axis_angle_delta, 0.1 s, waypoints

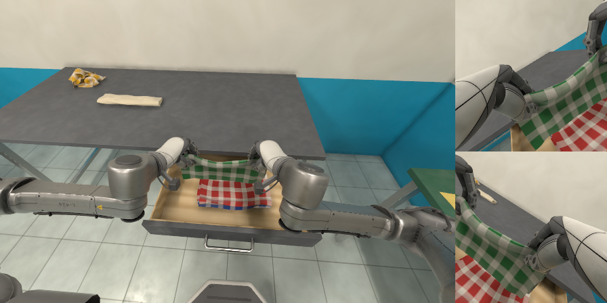R 505 -61 926, 34 24 -91, 90 18 39, 0, tips 17 43 133, 23 60 136, 6 59 135, -11 54 132. L 506 136 924, 34 -25 -91, -90 19 -39, 0, tips 18 -45 132, 24 -61 135, 6 -63 134, -12 -58 131. Base. Head 3 48. Camera 133 2 1387, 67 4 -74, 5 -100 0

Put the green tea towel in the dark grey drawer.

right position: 0.0 0.1 0.0; rotation: -0.15 -0.97 0.17 0.8; thumb: 0.2 2.3 -1.0; index: -0.2 -1.4 -0.6; middle: 0.0 -0.7 -0.3; ring: 0.0 0.1 0.0
left position: 0.0 0.1 0.0; rotation: -0.37 -0.47 -0.80 0.8; gripper: 0.0; thumb: 0.1 -1.8 -0.8; index: -0.2 1.3 -0.5; middle: 0.0 0.5 -0.2; ring: 0.0 0.0 0.0
base: 0.0 -1.5 0.0
head: 0.1 -0.7
